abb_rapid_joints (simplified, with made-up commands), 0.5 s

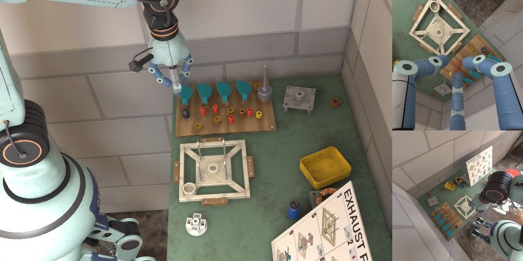R joints -6 -7 115 -1 65 -83, 345 37 300, 0 0 -100, 0 100 0, 22, tips 0 -23 146, 14 9 145, -15 9 145. Torso joints 274. Base. Camera 302 -736 1035, 6 64 -77, 97 -22 -10
MoveAbsJ [-6.3,-7.2,114.6,-1.0,64.6,-83.4], v10, fine, tool0;
g_MoveTo 22.0;
Set_thumb [0.0,-23.3,145.8];
Set_index [14.5,8.6,145.3];
Set_middle [-14.6,8.6,145.3];
Set_torso [274.5];
Set_base [0.0,0.0,0.0];

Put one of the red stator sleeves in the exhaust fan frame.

MoveAbsJ [-6.1,-7.5,114.9,-0.9,64.6,-83.6], v200, fine, tool0;
g_MoveTo 26.4;
Set_thumb [0.0,-21.2,146.6];
Set_index [17.7,10.5,147.1];
Set_middle [-18.7,10.5,147.1];
Set_base [59.9,36.0,2.0];
